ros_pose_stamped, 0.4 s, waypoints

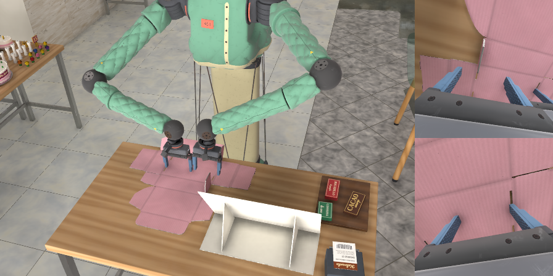R 633 -57 15, 0 0 -100, 0 -100 0, 110. L 694 105 85, 4 -6 -100, -1 -100 6, 95. Base. Camera 2028 635 1346, -74 -29 -61, -32 95 -6
right_pose: {position: {x: 0.6334, y: -0.0571, z: 0.0149}, orientation: {x: 1.000, y: -0.001, z: 0.002, w: 0.000}}
right_gripper: {position: 0.1096}
left_pose: {position: {x: 0.6939, y: 0.1047, z: 0.0845}, orientation: {x: 0.999, y: -0.005, z: 0.020, w: 0.028}}
left_gripper: {position: 0.0948}
base: {forward: 0.0000, left: 0.0000, turn_left: 0.000}

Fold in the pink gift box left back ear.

right_pose: {position: {x: 0.6313, y: -0.0587, z: 0.0039}, orientation: {x: 1.000, y: 0.001, z: 0.000, w: 0.001}}
right_gripper: {position: 0.1100}
left_pose: {position: {x: 0.5951, y: 0.1190, z: 0.0705}, orientation: {x: 0.983, y: -0.005, z: 0.181, w: -0.001}}
left_gripper: {position: 0.1002}
base: {forward: 0.0000, left: 0.0001, turn_left: 0.000}
